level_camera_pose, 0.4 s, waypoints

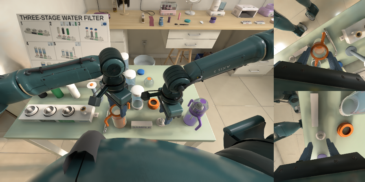R 114 447 245, 2 100 -1, -22 2 97, 46. L -75 402 251, -4 100 -6, -71 1 70, 56. Base. Head -19 50. Camera 518, 0 76 65, 100 0 0
R529612311502600499478502597046 L481601313496600494429501570056 B500500500 E500500

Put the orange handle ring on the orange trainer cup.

L481603313495600494429501570046
